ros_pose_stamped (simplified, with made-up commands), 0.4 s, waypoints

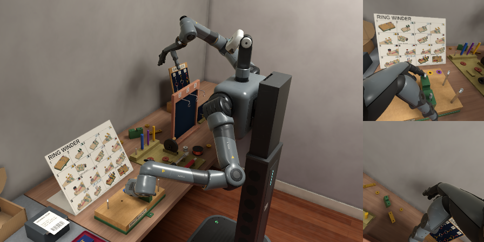R 501 -67 432, 0 0 -100, 100 0 0, 96, tips 17 -13 122, 29 106 123, 6 107 125, -18 107 121. L 230 526 93, 3 -62 -79, -99 -14 7, 64, tips 17 8 123, 29 -102 125, 6 -43 70, -13 -42 62. Base. Camera -526 1469 1069, 46 -76 -47, -84 -54 4
right_pose: {position: {x: 0.5007, y: -0.0671, z: 0.4318}, orientation: {x: 0.707, y: 0.707, z: 0.000, w: 0.000}}
right_gripper: {position: 0.0960}
right_thumb: {thumb_x: 0.0168, thumb_y: -0.0127, thumb_z: 0.1219}
right_index: {index_x: 0.0291, index_y: 0.1060, index_z: 0.1235}
right_middle: {middle_x: 0.0056, middle_y: 0.1070, middle_z: 0.1246}
right_ring: {ring_x: -0.0180, ring_y: 0.1068, ring_z: 0.1211}
left_pose: {position: {x: 0.2299, y: 0.5255, z: 0.0926}, orientation: {x: 0.720, y: -0.613, z: 0.223, w: 0.239}}
left_gripper: {position: 0.0641}
left_thumb: {thumb_x: 0.0167, thumb_y: 0.0081, thumb_z: 0.1232}
left_index: {index_x: 0.0286, index_y: -0.1018, index_z: 0.1249}
left_middle: {middle_x: 0.0056, middle_y: -0.0431, middle_z: 0.0705}
left_ring: {ring_x: -0.0133, ring_y: -0.0417, ring_z: 0.0617}
base: {forward: 0.0000, left: 0.0000, turn_left: 0.000}

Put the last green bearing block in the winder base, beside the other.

right_pose: {position: {x: 0.5009, y: -0.0671, z: 0.4317}, orientation: {x: 0.707, y: 0.707, z: 0.000, w: 0.000}}
left_pose: {position: {x: 0.2299, y: 0.5249, z: 0.1156}, orientation: {x: 0.720, y: -0.613, z: 0.223, w: 0.239}}
left_gripper: {position: 0.0650}
left_thumb: {thumb_x: 0.0167, thumb_y: 0.0091, thumb_z: 0.1232}
left_index: {index_x: 0.0284, index_y: -0.1017, index_z: 0.1252}
left_middle: {middle_x: 0.0056, middle_y: -0.0437, middle_z: 0.0745}
left_ring: {ring_x: -0.0134, ring_y: -0.0410, ring_z: 0.0654}
base: {forward: -0.0002, left: 0.0000, turn_left: 0.000}
